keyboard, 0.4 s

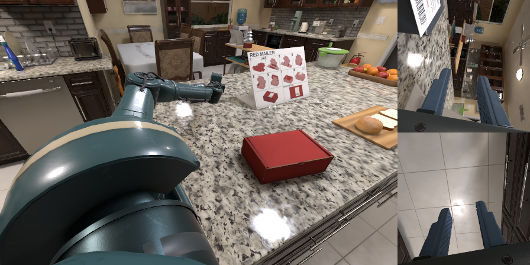R 534 288 -46, 6 100 4, -55 0 84, 32. L 84 291 830, 13 11 99, 14 -99 9, 34. Base. Head 62 36. Camera 1360, 0 59 81, 100 0 0

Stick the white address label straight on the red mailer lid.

L> a52 f51 w10 q11 l6
